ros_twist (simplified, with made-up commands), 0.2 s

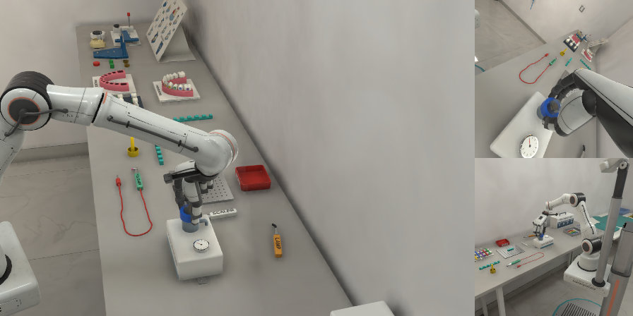R 597 -130 127, 2 -1 -100, 15 99 -1, 48, tips 23 32 176, 34 101 178, 9 101 177, -14 61 79, -31 60 72. Base. Camera 40 -1182 1028, 47 71 -52, 84 -54 3

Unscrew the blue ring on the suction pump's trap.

twist: {linear: {x: -0.004, y: -0.003, z: 0.000}, angular: {x: -0.01, y: 0.01, z: 1.00}}
gripper: {position: 0.033}
thumb: {thumb_x: 0.000, thumb_y: 0.000, thumb_z: 0.000}
index: {index_x: 0.000, index_y: 0.000, index_z: 0.000}
middle: {middle_x: 0.000, middle_y: 0.000, middle_z: 0.000}
ring: {ring_x: 0.000, ring_y: 0.000, ring_z: 0.000}
little: {little_x: 0.000, little_y: 0.000, little_z: 0.000}
cmd_vel: {linear: {x: 0.000, y: 0.000}, angular: {z: 0.00}}
